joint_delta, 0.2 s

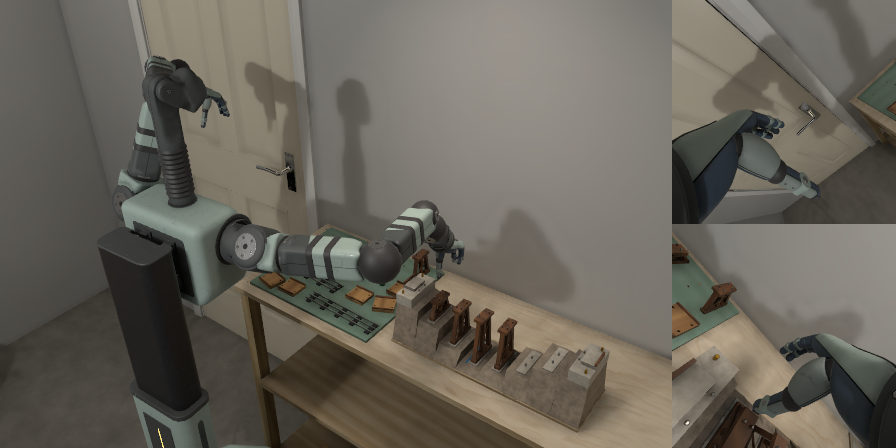R joints 143 81 35 98 52 6 -71, 493 -472 1048, 0 0 -100, 100 -8 0, 70, tips 12 -2 104, 21 81 106, 5 80 105, -8 34 55. L joints 161 -13 -54 100 -58 -28 6, 482 325 1309, 0 0 -100, -100 0 0, 81, tips 13 10 103, 18 -89 104, 3 -89 105, -11 -90 102. Torso joints 823. Base. Camera -822 -1152 2092, 67 53 -52, 59 -80 -6

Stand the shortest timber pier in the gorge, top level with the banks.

R419415530528453523604501i500500500m500500500r500500500 L499500500502501502499500 T502 B500500500
